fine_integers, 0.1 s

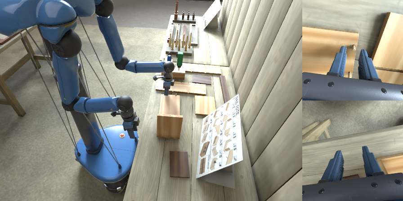R 324 -242 121, 12 -1 -99, 0 100 -1, 41. L 462 205 46, -2 2 -100, 0 100 2, 29. Base. Camera 531 -864 993, -12 71 -69, 99 16 -1
32406,-24230,12057,56,30222,-209,4131,46168,20516,4645,-49,-31224,-299,2851,0,0,0

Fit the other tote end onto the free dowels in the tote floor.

32396,-24248,12039,56,30219,-205,4131,48225,19666,7177,-328,-31316,-1068,5017,16,18,1
